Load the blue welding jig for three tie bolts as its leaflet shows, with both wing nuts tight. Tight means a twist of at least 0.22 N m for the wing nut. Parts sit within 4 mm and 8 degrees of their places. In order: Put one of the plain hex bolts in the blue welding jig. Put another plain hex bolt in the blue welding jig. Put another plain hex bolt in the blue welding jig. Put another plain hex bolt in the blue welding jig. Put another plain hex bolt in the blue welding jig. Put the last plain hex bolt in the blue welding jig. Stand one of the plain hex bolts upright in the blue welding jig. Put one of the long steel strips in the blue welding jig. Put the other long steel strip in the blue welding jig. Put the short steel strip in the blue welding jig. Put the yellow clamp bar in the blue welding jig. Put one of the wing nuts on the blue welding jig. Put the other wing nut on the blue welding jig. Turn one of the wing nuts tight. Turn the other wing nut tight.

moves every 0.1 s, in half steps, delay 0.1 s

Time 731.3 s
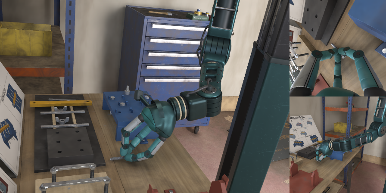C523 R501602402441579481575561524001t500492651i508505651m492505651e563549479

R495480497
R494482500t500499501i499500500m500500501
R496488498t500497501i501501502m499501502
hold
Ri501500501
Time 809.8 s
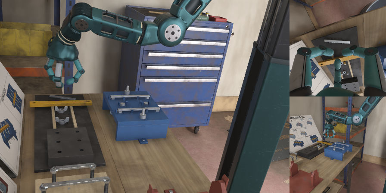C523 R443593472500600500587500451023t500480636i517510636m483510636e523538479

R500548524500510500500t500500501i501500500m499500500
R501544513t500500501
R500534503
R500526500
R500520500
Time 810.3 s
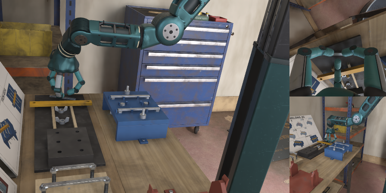C523 R443604477501600500584499446024t500480637i518510636m482510636e522538481

R500516500
R500510500
Ri500500501
Rm500500501
Rt500502501i498499501m502499501
Rt500504501i494496501m506496501
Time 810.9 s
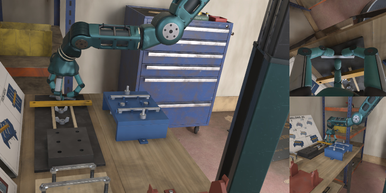C523 R443606477500600500584500446023t500481636i517510636m482510636e521537481

Ri496498501m504498501
Rt500504500i496498500m504498500
Rt500504500i496498500m504498500
Rm500500501
Rt500499500i499500500m501500500
Rt500500499i498499498m503498498
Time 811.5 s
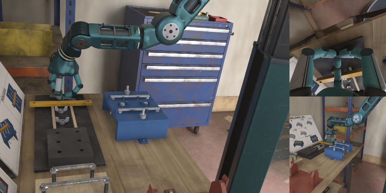C523 R443606477500600500585500447011t500486636i512507636m487508636e521537481

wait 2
R503502500
R503500500
R500496500
R500492500
R500488500
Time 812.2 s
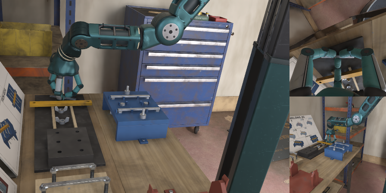C523 R443606477501600500584499446011t500486636i512507636m487508636e522538481

R500484500
R500482500
R500484500
hold
hold
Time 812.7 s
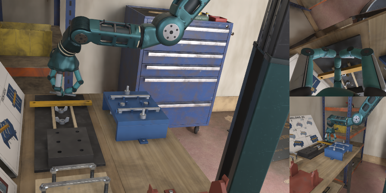C523 R443602477500600500584500446011t500486636i512507636m487508636e522538481

hold
R500486500
R500472500500498500500
R502452499500494500500
R504436499500490500500
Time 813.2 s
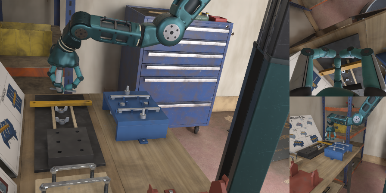C523 R443598477500600500585500448011t500486636i512507636m487508636e523538481

R514430495500488500500
R530436489500488500500
R557454477500488500500
R580474467500486500500
R592490462500486497500
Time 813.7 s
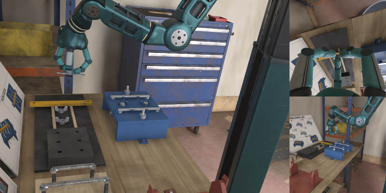C523 R452582473499600500590501457011t500486636i512507636m487508636e529541481

R596498461500486497500
R596502461499488498500
R596504461500488500500
R596504461502486499500
R596504461500486497500
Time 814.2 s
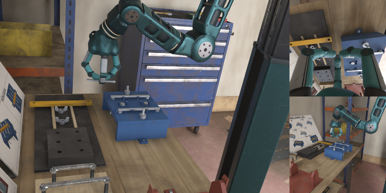C523 R478582462499600500595501469011t500486636i512507636m487508636e549548483

R593504461499488498500
R589504465499490498500
R571508472499490498500
R551512479500492497500
R528518486
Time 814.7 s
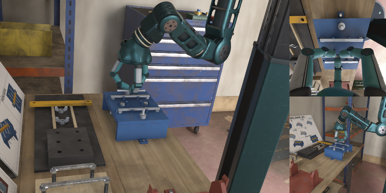C523 R501583453499600500598501479011t500486636i512507636m487508636e564550489

R510522494
R502514499
hold
hold
R500500500
R500502500
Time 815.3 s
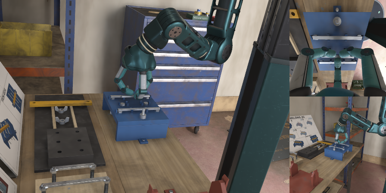C523 R503586452500600500598500480011t500486636i512507636m487508636e566550490

R500510500
R500516500498500501500
R500518500
R500516500
R502510499
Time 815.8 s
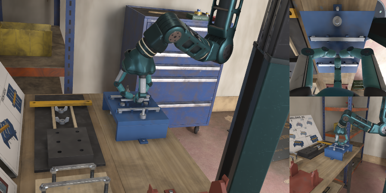C523 R503589452500600500598500480011t500486636i512507636m487508636e567550491

R502506499
R500504500
R497502503
hold
R500500500
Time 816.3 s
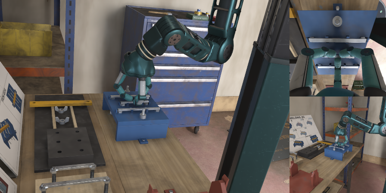C523 R503591452500600500598500480011t500486636i512507636m487508636e567550492

Rt500499500i500500499m501499499
Rt500496501i503502501m498501500
Rt500495501i505503501m497502500
hold
Rt500498500
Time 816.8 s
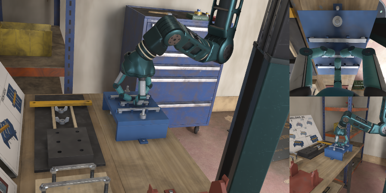C523 R503591452500600500598500480018t500482637i515509636m485509636e567550492

Rm499501500
R500492500
R500482500
R502464499
R502450496t500498500i502501500m498501500
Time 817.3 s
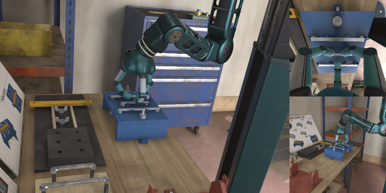C523 R503588452500600500598500480021t500481636i517510637m484509636e567550491

R502444493
R503446492
R503460492
R502474493
hold
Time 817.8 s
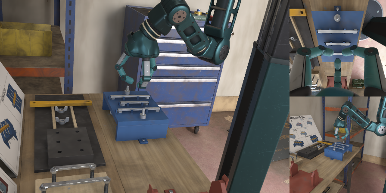C523 R504575450499600500598500480025t500479636i518511637m482510636e563550487

hold
R500500500
hold
R497500500t500497500i502501500m498501500
R487502501500506500500t500492500i507504500m493504500
R473504502500514500500t500491500i508504499m492504500
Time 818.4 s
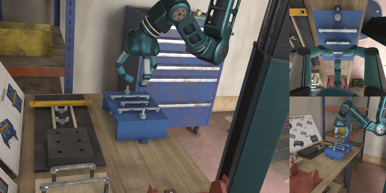C523 R503574450500600500598500480028t500477636i519511637m481511636e562550486

R454506505500524500500t500494500i506503500
R440508507500532500500
R433508508500536500500
R432508507500538500500
R432508507500538500500
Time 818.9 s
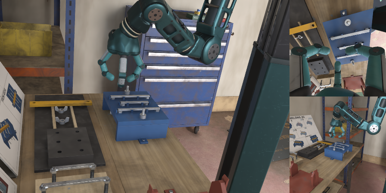C523 R489576451500600499589500455044t500469636i526515637m474515636e553549480

R433508505501536502500
R433508508501536502500
R433508508501536502500
R432508507500536500500
R433508505500536500500
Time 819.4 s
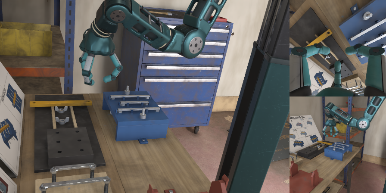C523 R471579454500600500568500427044t500469636i526515637m474515636e538544473

R433508508501536502500
R433508508500536503500
R434512507498536501500
R437516504500532500500
R454520503501524502500
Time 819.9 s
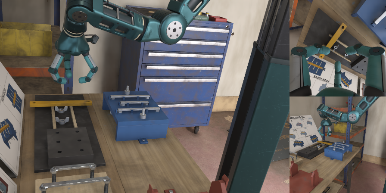C523 R452582456501600499540499408044t500469636i526515637m474515636e520534468

R476520503501514502500
R493512501
hold
R501500502
hold
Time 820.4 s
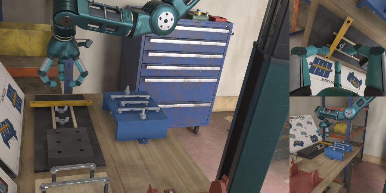C523 R448585456500600500532500405044t500469636i526515637m474515636e513528466

hold
hold
R500514500
R500528500
R497546503
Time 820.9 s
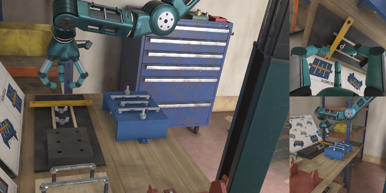C523 R448587456500600500532500405044t500469636i526515637m474515636e513528466

R494556502
R496554501
R496542501
R498534501
R500526500
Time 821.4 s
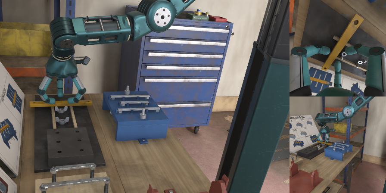C523 R447600457500600500532500405044t500469636i526515637m474515636e511526466

R503520503
R504516505
hold
hold
Ri498499501m502499501
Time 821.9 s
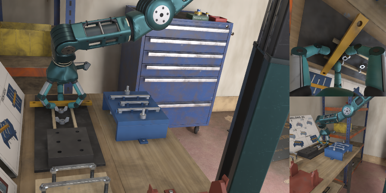C523 R447604457500600500532500405043t500469636i526515636m474515636e509524465

Rt500506500i493496501m507496501
Rt500510500i490494500m510494500
Rt500506500i496498500m504498500
Rt500499499i500500498m500500498
R503504503t500501497i497498496m503498496
Rt500505495i492495493m508496494
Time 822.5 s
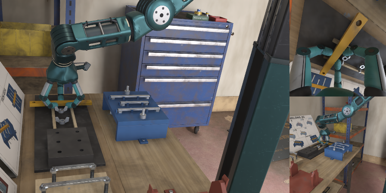C523 R447604457500600500532500405029t500476636i519511636m481511635e510525465

Rt500503498i496498497m504498498
R500498500t500506499i495497499m505497499
R500492500i497498500m504498500
R500486500t500507498i496497499
R500478500m504497498
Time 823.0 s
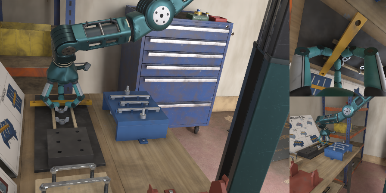C523 R447604457500600500532500405024t500476636i516509634m484509634e510525466

R498468501500498500500
R500448500500492500500
R500432500500486500500t500508496i495496497m505496496
R504426499500480500500t500509495i494496496m506496495
R511430501500476500500i492495494m508495494
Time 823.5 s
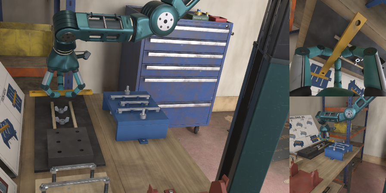C523 R447593457500600500537500407023t500477636i516509635m484509635e514529467

R520446499500472500500
R529466496500470500500m507496495
R541484496500466500500i494496495
R549492495500464500500
R551498495500464500500
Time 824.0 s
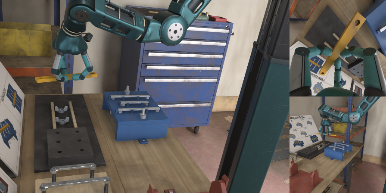C523 R453581457500600500561500420021t500476636i514508634m486508634e523536470

R553498496500464500500
R553498496500464500500
R553498496500464500500
R553500494499462498500
R554500495500462500500
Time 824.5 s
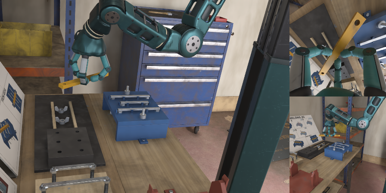C523 R468581455500600500584500446021t500476636i514508634m486508634e538544475

R553498496500464500500
R554498495500464500500
R554500495500464500500
R554500495499464498500
R553498494499464498500
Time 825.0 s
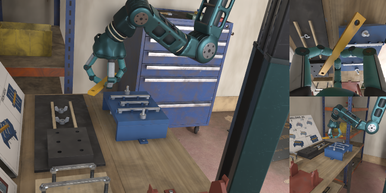C523 R482581454499600500597501478021t500476636i514508634m486508634e552549482

R551498495500464500500
R553498496500464500500
R554500495500464500500
R554500495499464498500
R551500495499464498500
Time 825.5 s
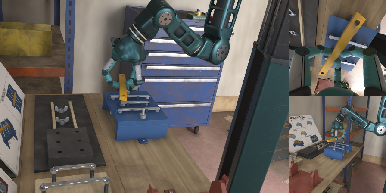C523 R497581452499600500599501512021t500476636i514508634m486508634e564550489

R537504497500474500500
R523508499500486500500
R510506499499494498500
hold
hold
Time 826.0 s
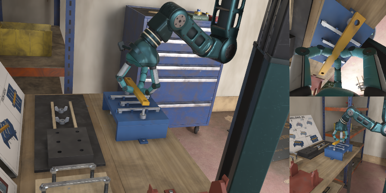C523 R505582451500600500595500532021t500476636i514508634m486508634e571550494

hold
R500506500
R500514500502502499500
R500516500
R500512500
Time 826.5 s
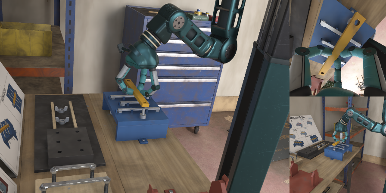C523 R505584451501600500595499531021t500476636i514508634m486508634e571550494

R500506500
R499502498
hold
R502500499
R503500500
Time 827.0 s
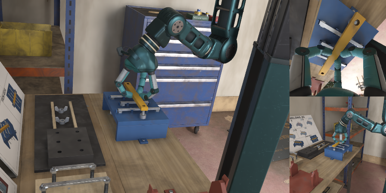C523 R505586451501600500595499531021t500476636i514508634m486508634e571550494

R503500503
R501500504
R500500503
R498504501
R500506500
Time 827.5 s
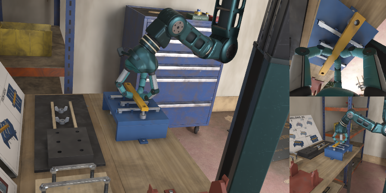C523 R505587452501600500595499531021t500476636i514508634m486508634e572550495

R500504500
hold
hold
R500502500
R500506500
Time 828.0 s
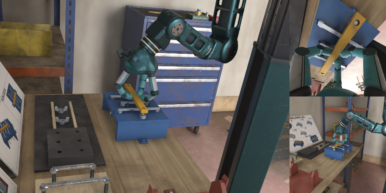C523 R505588452501600500595499531021t500476637i514508634m486508634e572550495

R500510500
R500510500t500508496i495497497m505497497
R500506500t500503499i498499499m502499499
Rt500499500i501500500m499500500
Rt500499500i501501500m499501500
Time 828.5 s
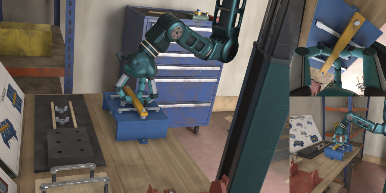C523 R505590451501600500595499531021t500475637i514508634m486508634e572550495

Rt500498500i502501500m498501500
Rt500498500i503502500m497502500
Rt500496500i504503500m496502500
Rt500496500
Rt500496500
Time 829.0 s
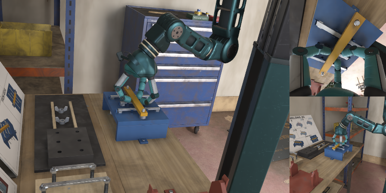C523 R505590451501600500595499531030t500471637i518510634m482510634e572550495

hold
Rt500500499
Rt500501500
Rt500502500i502501500m498501500
Rt500503500i503502501m497502501
Rt500503500i503502502m497502502
hold
R500498500
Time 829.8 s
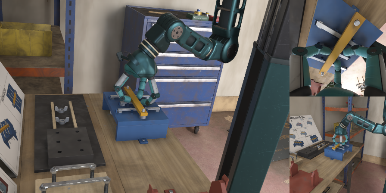C523 R505590451501600500595499531035t500472636i522513635m479512635e572550495

R500490500500506500500
R500478500500512500500m499501500
R492462499500520500500
R482450500500528500500
R467452499500532500500
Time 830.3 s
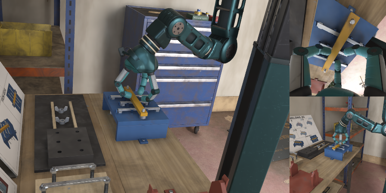C523 R505585451501600500597499523036t500473636i523513636m477513636e570550494

R456460498500532500500
R460470500501524502500
R473480500501516502500
R489490499
hold
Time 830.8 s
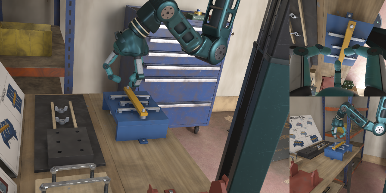C523 R496576451500600500600500498037t500473636i523513636m477513636e560550486

hold
hold
Ri501501501m500500501
Rt500494506i506504506m494503506
Rt500478515i521512516m479512516
Rt500460516i533519516m467519516
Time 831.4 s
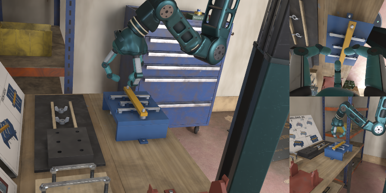C523 R495575451500600500600500498040t500471638i524514638m475514638e559550485

Rt500453509i538522509m462522509
hold
Rt500483498i517510498m483510498
hold
hold
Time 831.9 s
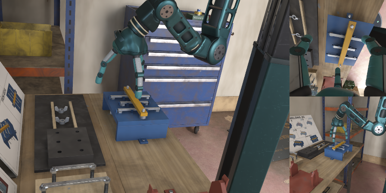C523 R495575451500600500600500498144t500418653i568540653m431540654e559550485

hold
hold
R486500499500506500500t500506500i497499500m502499500
R469502498500512500500t500512500i493496500m507496500
R444504496500520500500t500512500i490494500m510494500
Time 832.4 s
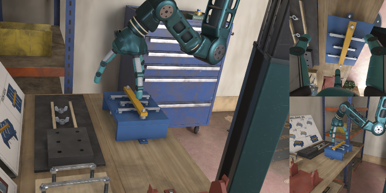C523 R494575451500600500600500496147t500417653i572541652m428542653e559550485

R422504493500528500500t500509500i490494500m509495500
R408504492500534500500t500506500i490494500m509495500
R401504493500536500500t500504500i490494500m509495500
R398502493500536500500t500504500i490494500m509495500
R401504493501536502500t500506500i490494500m509495500
